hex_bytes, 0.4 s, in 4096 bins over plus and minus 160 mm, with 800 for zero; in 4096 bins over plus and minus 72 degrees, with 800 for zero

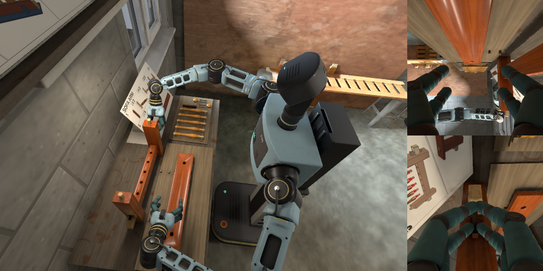R -204 801 636, -3 88 -47, 99 -2 -10, 0, tips 18 -3 130, 19 7 131, -19 9 130, -19 -9 130. L -99 804 254, 10 56 82, -99 0 12, 72, tips 19 44 131, 19 -44 131, -19 -44 131, -19 44 131. Base. Camera 1742, 4 80 60, 100 -5 0

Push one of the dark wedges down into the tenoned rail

8138038207FF890807FFF8008008008008008008008008008008008008008008008008008005A7800800800800800800800800800800800800800800800
